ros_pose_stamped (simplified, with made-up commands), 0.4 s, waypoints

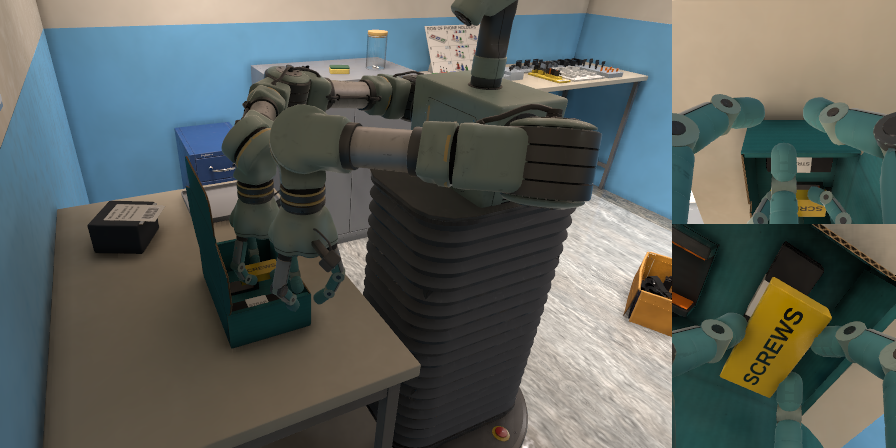R 543 79 105, 0 0 -100, 0 100 0, 40, tips 0 -34 147, 19 16 144, -20 16 144. L 524 242 165, 0 0 -100, 86 50 0, 29, tips 0 23 146, 19 -12 146, -20 -11 146. Base. Camera 726 757 602, -38 -78 -50, -91 42 3
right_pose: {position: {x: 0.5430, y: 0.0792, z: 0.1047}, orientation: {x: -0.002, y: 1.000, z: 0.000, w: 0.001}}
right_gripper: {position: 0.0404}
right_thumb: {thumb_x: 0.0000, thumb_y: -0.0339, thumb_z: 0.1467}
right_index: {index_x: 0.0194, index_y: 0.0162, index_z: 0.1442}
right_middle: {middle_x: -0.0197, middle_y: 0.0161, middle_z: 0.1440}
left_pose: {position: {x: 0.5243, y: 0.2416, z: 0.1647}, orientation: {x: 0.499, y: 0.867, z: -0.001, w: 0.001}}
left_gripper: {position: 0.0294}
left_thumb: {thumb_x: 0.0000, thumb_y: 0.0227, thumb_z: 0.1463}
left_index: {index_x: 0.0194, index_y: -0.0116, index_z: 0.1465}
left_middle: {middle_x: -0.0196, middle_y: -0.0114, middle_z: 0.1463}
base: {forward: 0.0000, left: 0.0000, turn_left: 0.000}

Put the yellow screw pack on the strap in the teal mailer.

right_pose: {position: {x: 0.5486, y: 0.0796, z: 0.0684}, orientation: {x: -0.002, y: 1.000, z: -0.001, w: 0.001}}
right_gripper: {position: 0.0257}
right_thumb: {thumb_x: 0.0000, thumb_y: -0.0178, thumb_z: 0.1415}
right_index: {index_x: 0.0132, index_y: 0.0077, index_z: 0.1406}
right_middle: {middle_x: -0.0134, middle_y: 0.0077, middle_z: 0.1403}
left_pose: {position: {x: 0.5244, y: 0.2416, z: 0.1647}, orientation: {x: 0.499, y: 0.867, z: -0.001, w: 0.001}}
left_gripper: {position: 0.0297}
left_index: {index_x: 0.0195, index_y: -0.0122, index_z: 0.1462}
left_middle: {middle_x: -0.0197, middle_y: -0.0115, middle_z: 0.1463}
base: {forward: 0.0001, left: 0.0001, turn_left: 0.000}
